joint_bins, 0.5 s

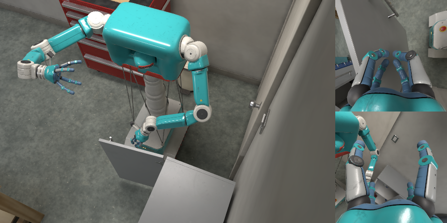R joints 73 51 -30 80 -31 77 -130, 456 -120 1366, -28 95 -13, 95 25 -20, 126, tips 0 -73 123, 72 0 123, 0 72 123, -72 0 123. L joints 37 32 -70 93 -145 47 -74, 427 69 756, 33 -41 -85, -82 -57 -4, 16, tips 0 14 123, 14 0 123, 0 -15 123, -15 0 123. Torso joints 515. Camera 1008 587 2437, -44 -22 -87, -39 92 -4

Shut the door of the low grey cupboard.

128 128 128 128 128 128 128 255 128 128 128 128 128 128 128 128 128 128 128 128 146 112 130 87 127 127 124 1 128 122 128 121 128 128 128 134 129 133 128 128 128
